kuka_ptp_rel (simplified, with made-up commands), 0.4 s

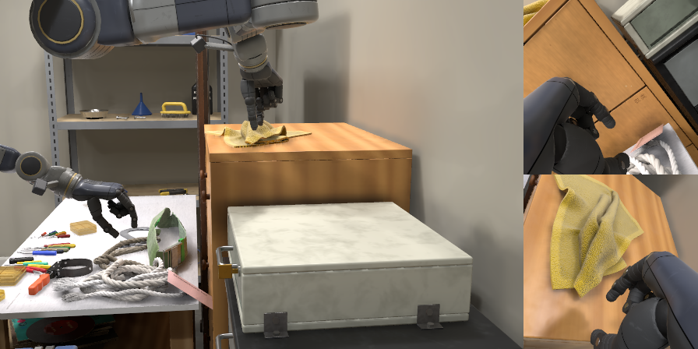R joints 58 97 -91 105 75 -51 30, 529 -184 1114, 8 -1 -100, 91 41 7, 21, tips 15 22 124, 15 72 125, 6 44 74, -10 40 66, -22 39 59. L joints 97 44 -142 107 46 -8 -20, 360 66 873, 30 -32 -90, -60 67 -44, 18, tips 15 -24 124, 15 -70 125, 6 -43 74, -9 -40 66, -22 -39 60. Torso joints 674. Camera -420 -944 1236, 77 61 -19, 62 -79 0

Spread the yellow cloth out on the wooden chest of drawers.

R: PTP_REL {A1 -4.32, A2 -9.59, A3 5.97, A4 -15.86, A5 25.28, A6 -4.50, A7 -50.72}
R: GRIP(22.8)
R: SET_thumb({thumb_x -0.2, thumb_y -1.1, thumb_z 0.0})
R: SET_index({index_x 0.1, index_y 1.2, index_z 0.0})
L: PTP_REL {A1 -0.35, A2 0.03, A3 -0.15, A4 -0.57, A5 0.15, A6 0.63, A7 -0.05}
SET_torso({t1 2.8})
